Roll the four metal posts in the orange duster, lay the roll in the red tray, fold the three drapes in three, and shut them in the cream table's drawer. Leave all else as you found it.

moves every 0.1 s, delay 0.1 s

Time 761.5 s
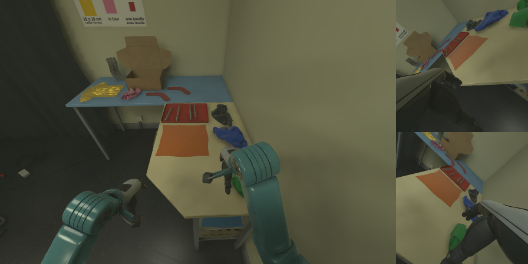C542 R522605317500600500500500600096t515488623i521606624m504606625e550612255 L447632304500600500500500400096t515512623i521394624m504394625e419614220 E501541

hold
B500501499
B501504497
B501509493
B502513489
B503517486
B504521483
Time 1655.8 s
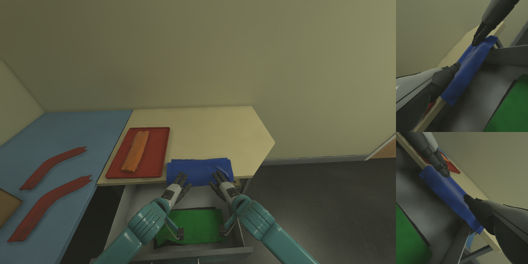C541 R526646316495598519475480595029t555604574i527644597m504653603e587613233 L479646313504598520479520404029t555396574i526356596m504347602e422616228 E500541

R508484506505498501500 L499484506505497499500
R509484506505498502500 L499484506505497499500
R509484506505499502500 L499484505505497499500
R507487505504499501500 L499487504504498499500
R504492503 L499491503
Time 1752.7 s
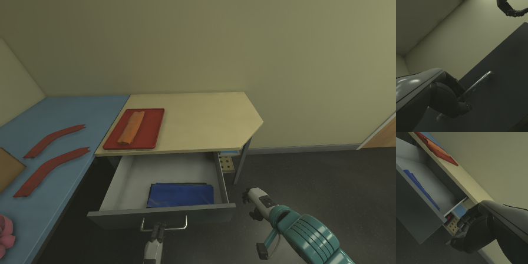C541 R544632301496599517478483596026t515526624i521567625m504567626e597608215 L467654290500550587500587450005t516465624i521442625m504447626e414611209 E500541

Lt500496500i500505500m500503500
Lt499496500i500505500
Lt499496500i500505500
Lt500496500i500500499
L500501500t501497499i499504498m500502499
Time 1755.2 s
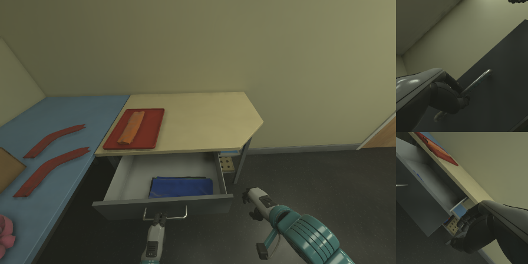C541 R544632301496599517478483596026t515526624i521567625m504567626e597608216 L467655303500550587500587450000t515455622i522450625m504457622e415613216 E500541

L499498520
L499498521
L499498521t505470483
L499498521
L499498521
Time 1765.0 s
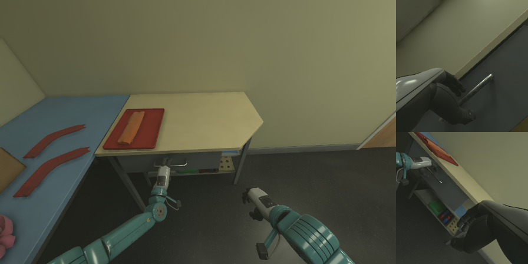C541 R544632301496599517478483596026t515526624i521567625m504567626e597608215 L463652357501551586499586449045t515483625i521423625m504423625e426611253 E500541

L499497490
L499498487500501500500
L499498485
L499499485500502500500
L499499484
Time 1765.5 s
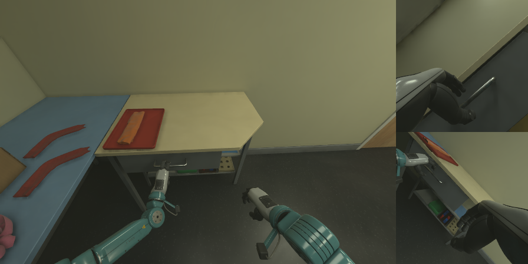C541 R544632301496599517478483596026t515526624i521567625m504567626e597608215 L463651350502551586499586449045t515483625i521423625m504423625e422612246 E500541

L499498483500502500500
L497497482499502500500
L494494481498502500500
L491492479497502500500
L489491478496503500500
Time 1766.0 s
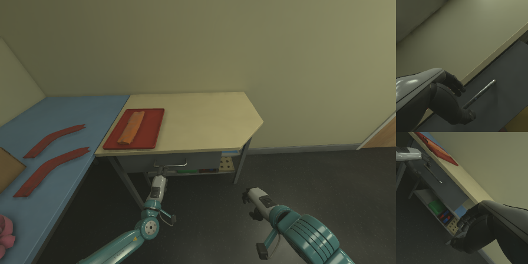C541 R544632301496599517478483596026t515526624i521567625m504567626e597608215 L460649339505554584497584447045t515483625i521423625m504423625e413612237 E500541

L489490477495503501500
L489490477495503501500
L489490477495503500500
L489490477495503500500
L489490478496503501500
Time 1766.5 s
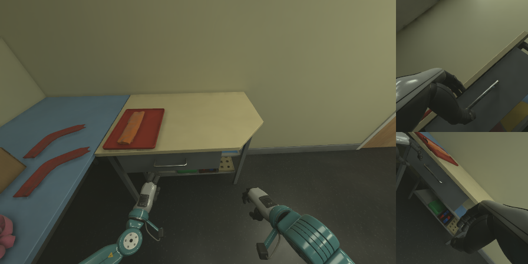C541 R544632301496599517478483596026t515526624i521567625m504567626e597608215 L455644328509561579493579440045t515483625i521423625m504423625e401606226 E500541

L490491478496503501500
L490491478496503500500
L492492482496502500500
L495494488497501501500
L497497494
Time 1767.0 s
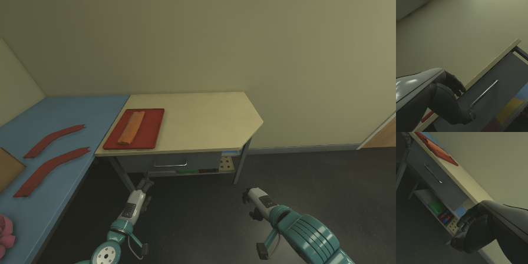C541 R544632301496599517478483596026t515526624i521567625m504567626e597608215 L451640317512567573489574434045t515483625i521423625m504423625e391599220 E500541

hold
hold
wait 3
L501500499
hold
hold
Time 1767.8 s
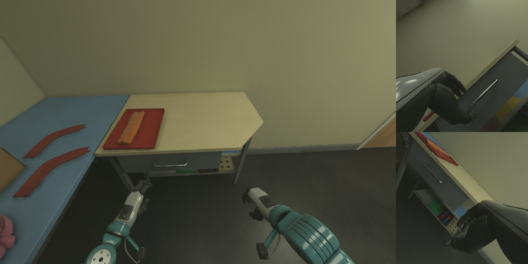C541 R544632301496599517478483596026t515526624i521567625m504567626e597608215 L450639316512567573489574434045t515483625i521423625m504423625e391599219 E500541

hold
hold
hold
hold
hold
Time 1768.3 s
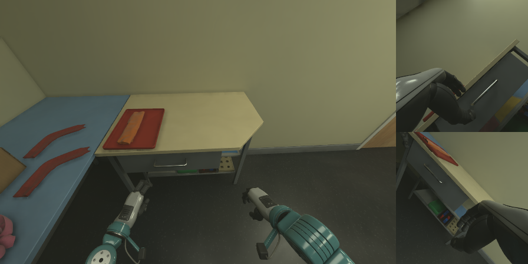C541 R544632301496599517478483596026t515526624i521567625m504567626e597608215 L450639315512567573489574434045t515483625i521423625m504423625e391599219 E500541

hold
hold
hold
hold
hold
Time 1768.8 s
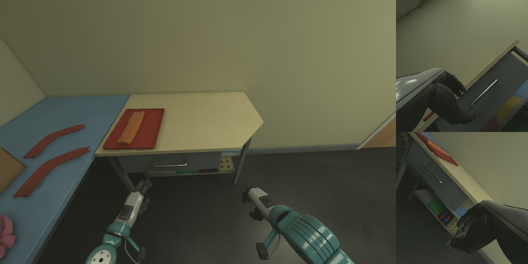C541 R544632301496599517478483596026t515526624i521567625m504567626e597608215 L450639315512567573489574434045t515483625i521423625m504423625e391599219 E500541

done
